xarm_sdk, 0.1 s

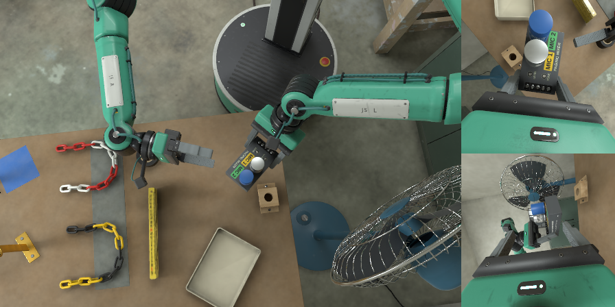R 661 47 969, -24 97 -1, 1 0 -100, 102. L 584 152 928, 47 -12 -87, -24 -97 1, 70. Camera 790 172 1801, -19 -10 -98, -45 89 0
right.set_servo_cartesian([661.3, 46.8, 968.5, -90.4, -0.4, 14.1])
right.set_gripper_position(790)
left.set_servo_cartesian([583.8, 151.7, 927.9, 179.6, -29.3, -13.8])
left.set_gripper_position(540)

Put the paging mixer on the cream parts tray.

right.set_servo_cartesian([666.3, 44.7, 974.3, -90.4, -0.4, 14.2])
left.set_servo_cartesian([630.1, 160.3, 919.7, 179.4, -30.0, -11.2])
left.set_gripper_position(462)
